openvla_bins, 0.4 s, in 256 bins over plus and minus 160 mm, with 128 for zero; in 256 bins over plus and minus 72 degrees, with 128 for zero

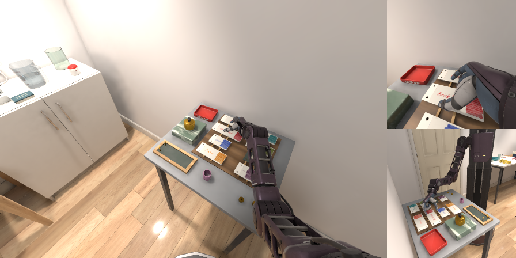R 168 -15 770, -59 18 79, 58 -59 56, 36, tips 13 6 104, 13 73 105, 5 36 62, -8 34 55, -18 33 50. Base. Head -10 47. Camera 1388, 0 -69 -73

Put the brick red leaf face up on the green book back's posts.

132 140 141 128 128 128 114 128 128 128 128 128 128 128 128 128 128 128 128 128 128 128 128 128 128 128 128
